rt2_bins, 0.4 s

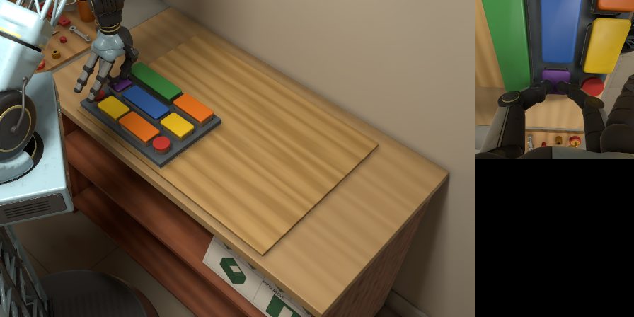R 330 518 85, 1 1 -100, -86 -51 -1, 6, tips 0 -16 174, 30 128 154, 0 13 176, -30 127 155. Base. Camera 280 -861 1243, 20 63 -75, 96 -28 2

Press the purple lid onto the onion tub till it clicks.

0 135 127 152 128 128 128 245 128 128 128 128 128 128 128 128 128 128 128 128 128 128 128
